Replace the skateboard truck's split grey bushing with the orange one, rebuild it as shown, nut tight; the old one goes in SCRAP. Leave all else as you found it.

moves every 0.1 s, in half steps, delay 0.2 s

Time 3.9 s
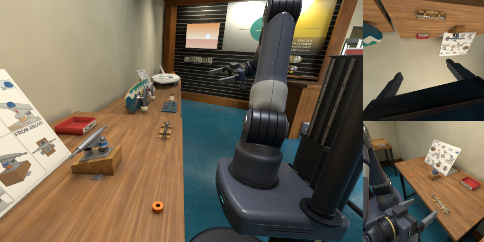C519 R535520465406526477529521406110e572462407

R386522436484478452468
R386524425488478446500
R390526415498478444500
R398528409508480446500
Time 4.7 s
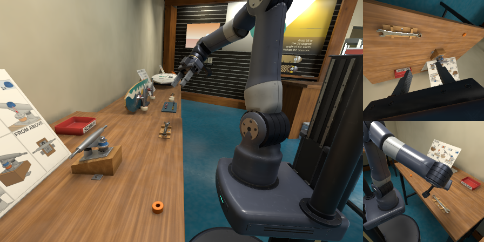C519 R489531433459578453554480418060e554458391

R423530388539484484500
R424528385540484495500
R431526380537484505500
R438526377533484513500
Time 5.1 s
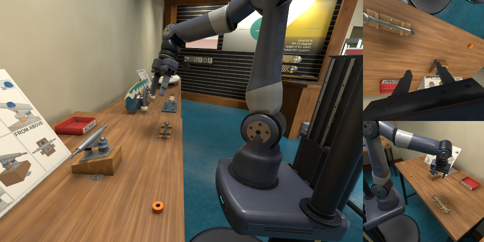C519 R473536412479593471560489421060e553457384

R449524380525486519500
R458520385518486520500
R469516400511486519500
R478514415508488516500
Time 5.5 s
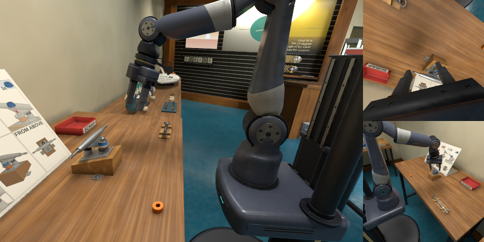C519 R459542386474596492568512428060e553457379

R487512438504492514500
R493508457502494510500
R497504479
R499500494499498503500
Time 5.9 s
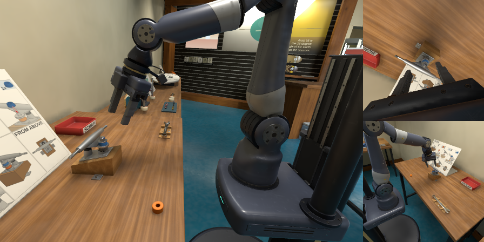C519 R453546367463593497572527436060e552457376

hold
hold
hold
hold
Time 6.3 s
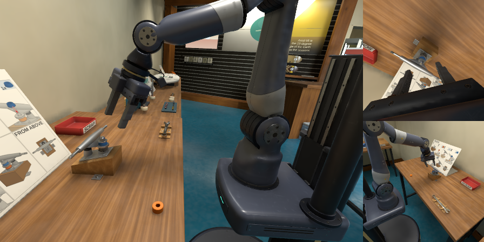C519 R453546365461592496572528437060e553457376

R502500504
hold
hold
hold
R491510500503496488460
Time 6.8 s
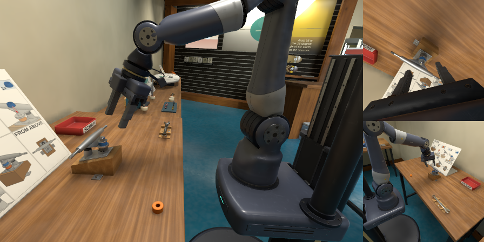C519 R453546365461592496572528437060e553457376

R480520500506490475460
R474526501506488471460
R476526500505488469468
R478526499505488469500
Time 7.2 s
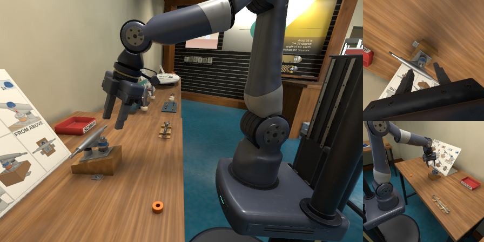C519 R449549365475597497579519442041e541459375

R476528500505488469500
R481528502504490476500
R489526501502494486500
R496522502501496493500
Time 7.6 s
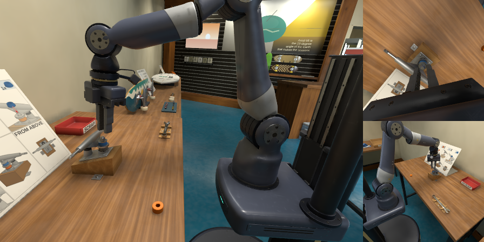C519 R444555365495600499586504448018e528463373

R500518500
R499512498
R498506496
hold
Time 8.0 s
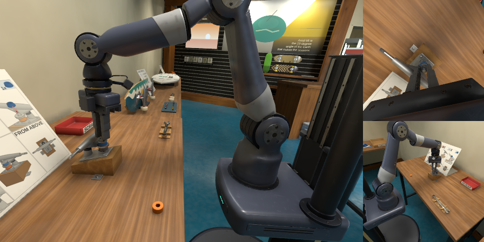C519 R443560365500600500587500451018e521467373

R499502498
R499502498498500501482
hold
hold
hold
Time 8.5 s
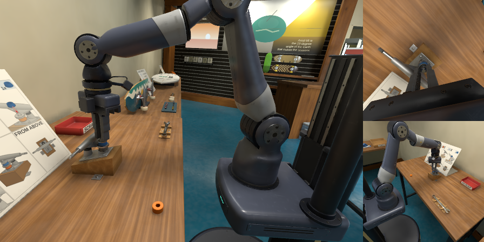C519 R443560364501600500587499451014e521467372

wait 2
R498500501501454502500
R498498501501408502500
R498498501501390502500
R498498501498388501500
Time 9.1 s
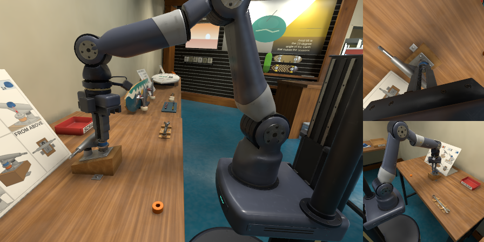C519 R443560364501600500593500462013e521467372

R498498501498388501500
R498498501501388502500
R498498501501388502500
R498498501498388501500
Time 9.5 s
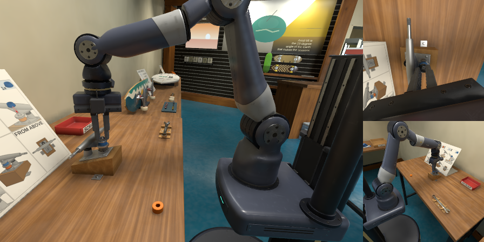C519 R443560364501600500586499551013e521467372

R498498501498388501500
R498498501501388502500
R498498501501388502500
R498498501500388500500
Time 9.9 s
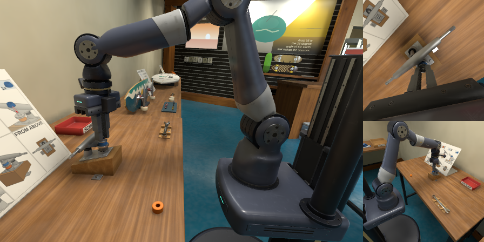C519 R443560364501600500520500598013e521467372

R498498501498388501500
R498498501499386503500
R498498501499390503500
R498498501501388502500
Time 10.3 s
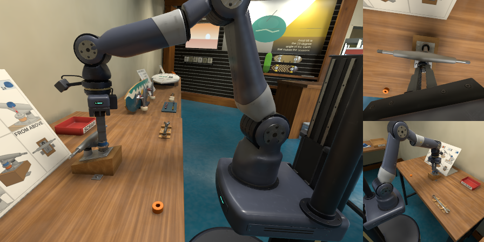C519 R443560364501600500441501581013e521467373

R498498501501386502500
R498498501500386500500
R498498501500388500500
R498498501499390503500
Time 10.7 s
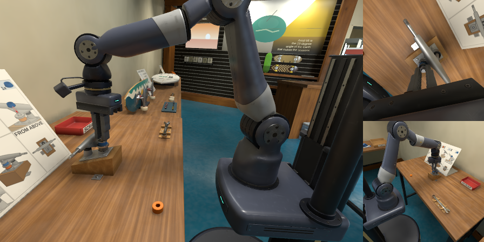C519 R443560365501600500401501511013e521467372

R498498501499386503500
R498498501498388501500
R498498501500388500500
R498498501501396502500
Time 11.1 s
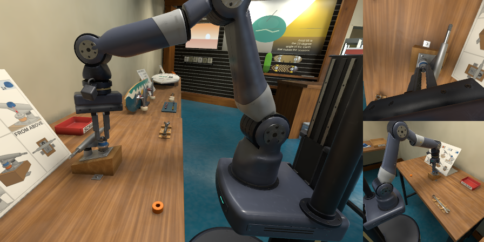C519 R443560364500600500418500442013e521467372

R498498501499436503500
R498498501499474503500
hold
hold
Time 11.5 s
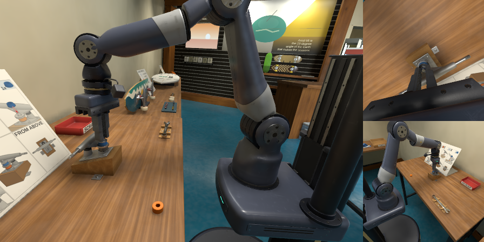C519 R443560364501600500474500403013e521467373

R500498500500500500510
R500498500500500500505
R500500500
hold
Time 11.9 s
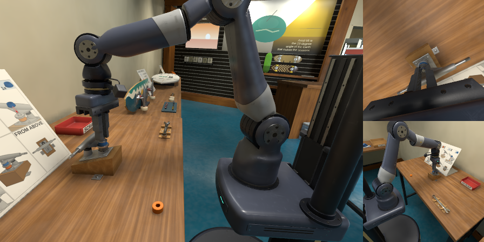C519 R443560364501600500475500403017e521467372

R501500502499508503500
R503500501501548502500
R503502501500590500500
R503502501500610500500
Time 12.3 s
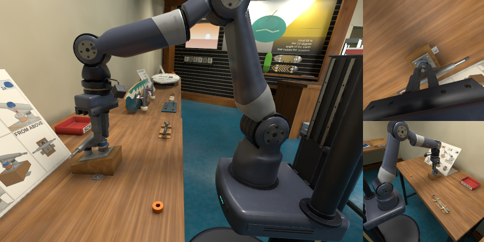C519 R443560364500600500473500404018e521467372

R503500501500614500500
R503500501500616500500
R501500502500616500500
R501500502500616500500
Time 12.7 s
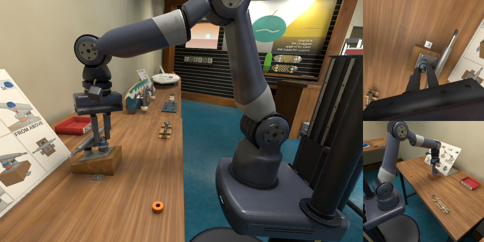C519 R443560364500600500409500458018e521467372

R501498502498614501500
R503498501498614501500
R503498501500616500500
R500498500500614500500
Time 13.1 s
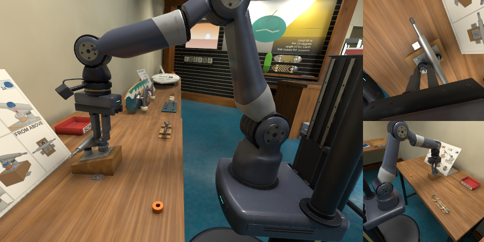C519 R443560364500600500409500542018e521467373

R500500500500616500500
R503500501500616500500
R503498501500616500500
R501498502500614500500
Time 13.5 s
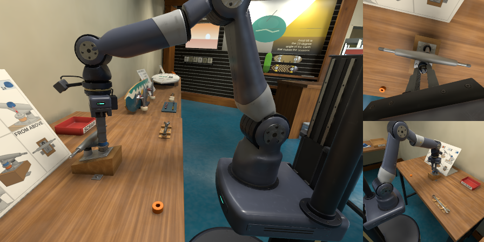C519 R443561364500600500473500596018e521467372

R501498502500614500500
R501500502500616500500
R503498501498614501500
R503498501498618501500
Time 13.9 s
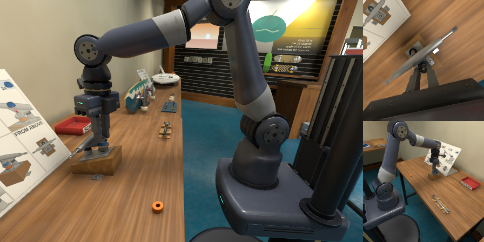C519 R443560364500600500546500589018e521467372

R503498501500616500500
R500500500500616500500
R500500500500616500500
R501498502500616500500
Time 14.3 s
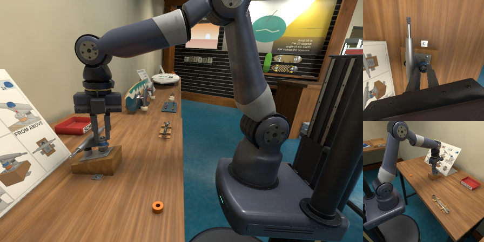C519 R443560364500600500597500523018e521467373

R503498501500608500500
R501500502501574502500
R501500502500534500482
R503498501500510500500
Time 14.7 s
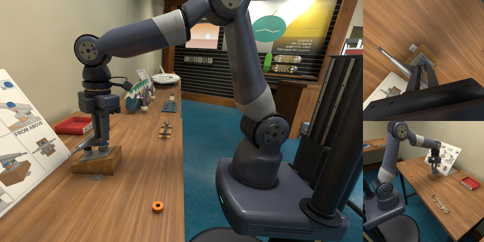C519 R443560364500600500582500442018e521467372

hold
hold
R501498502500492500500
R501498502500452500500
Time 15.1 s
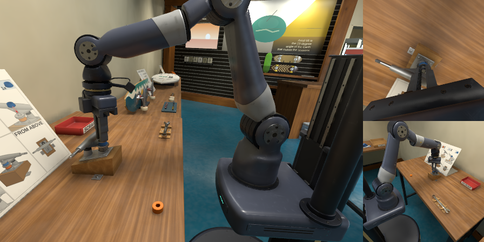C519 R443561364500600500572500430013e521467372

R501498502500408500500
R501498502500388500500
R501498502500384500500
R501498502500382500500
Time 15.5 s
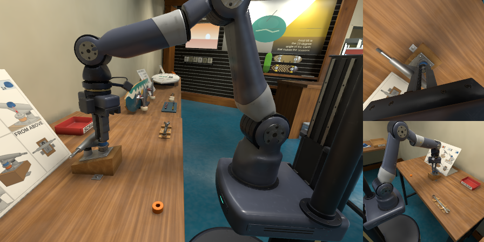C519 R443561364500600500591500459013e521467372

R501498502500382500500
R501498502500384500500
R501498502500384500500
R498498501500384500500
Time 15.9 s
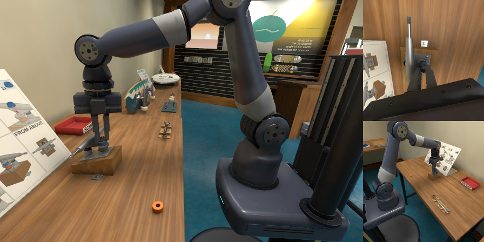C519 R443560364500600500590500544013e521467372

R498498501500384500500
R498498501500384500500
R498498501500384500500
R498498501498384501500
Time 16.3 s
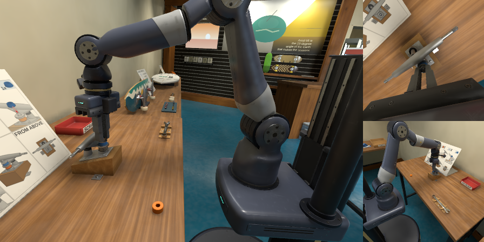C519 R444560364500600500525500597013e521467372

R500498500498384501500
R500498500499382503500
R500498500501384502500
R500498500500384500500
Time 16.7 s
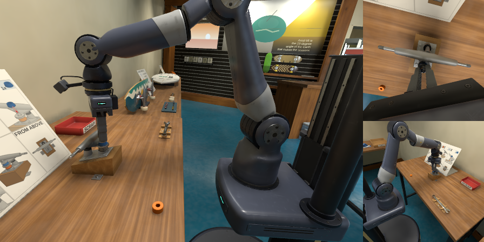C519 R444560365501600500441500581013e521467373

R499498498500384500500
R499498498500384500500
R500498500500384500500
R500498500498384501500
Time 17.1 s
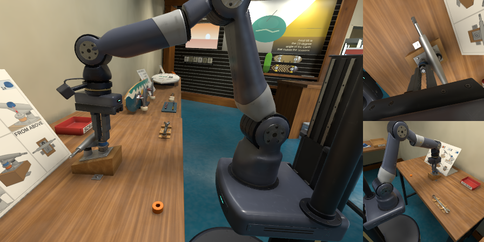C519 R443560365500600500400500507013e521467372

R500498500498382501500
R502498499500384500500
R502498499500390500500
R502498499500430500500
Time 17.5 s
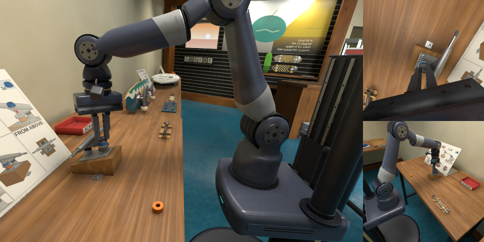C519 R443560365500600500430500429013e521467373

hold
hold
hold
R502498499498500501510
